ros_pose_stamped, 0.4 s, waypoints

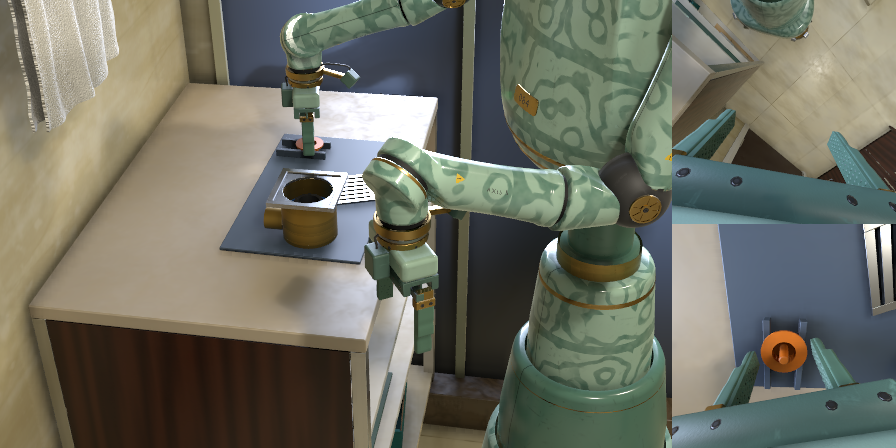R 267 -572 34, 1 -1 -100, 33 94 -1, 62. L 387 142 164, 0 0 -100, 0 100 0, 110. Base. Camera 837 1184 1048, -28 -79 -55, -93 36 -4
right_pose: {position: {x: 0.2674, y: -0.5721, z: 0.0337}, orientation: {x: 0.167, y: 0.986, z: -0.003, w: 0.004}}
right_gripper: {position: 0.0622}
left_pose: {position: {x: 0.3868, y: 0.1421, z: 0.1638}, orientation: {x: 0.000, y: -1.000, z: 0.000, w: 0.000}}
left_gripper: {position: 0.1100}
base: {forward: 0.0000, left: 0.0000, turn_left: 0.000}

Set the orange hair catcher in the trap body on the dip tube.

right_pose: {position: {x: 0.2673, y: -0.5721, z: 0.0328}, orientation: {x: 0.166, y: 0.986, z: -0.004, w: 0.004}}
right_gripper: {position: 0.0222}
